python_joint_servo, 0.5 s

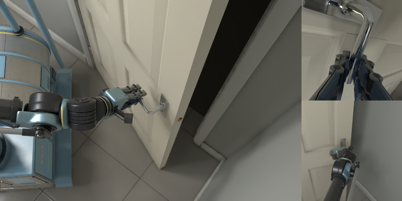R joints -86 -3 109 36 54 35, 183 648 1010, -45 61 -65, 42 -50 -76, 15. Camera 602 636 2092, -34 5 -94, 7 100 3
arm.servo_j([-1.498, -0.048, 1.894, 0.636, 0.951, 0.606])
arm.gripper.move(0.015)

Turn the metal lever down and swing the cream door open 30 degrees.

arm.servo_j([-1.420, -0.205, 1.865, 0.685, 0.973, 0.701])
arm.gripper.move(0.000)
